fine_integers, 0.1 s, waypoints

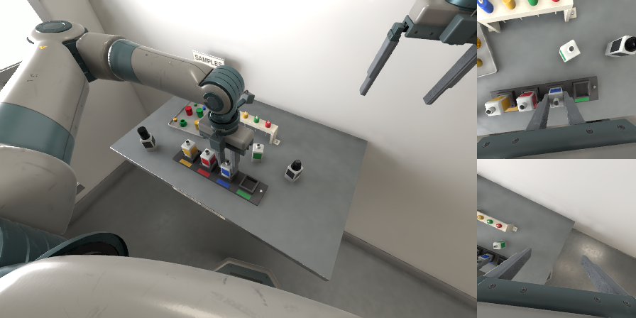R 584 -242 268, 0 0 -100, 0 -100 0, 128. L 426 126 59, 0 0 -100, -29 -96 0, 33. Base. Camera 126 17 538, 56 14 -81, 25 -97 0
58352,-24237,26809,31409,-18,-25,12800,42601,12551,5940,31075,-4539,14,3346,0,0,0

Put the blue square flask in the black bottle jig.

58350,-24253,26815,31408,-17,-8,12800,42585,12525,5948,31065,-4542,32,2330,9,12,-4
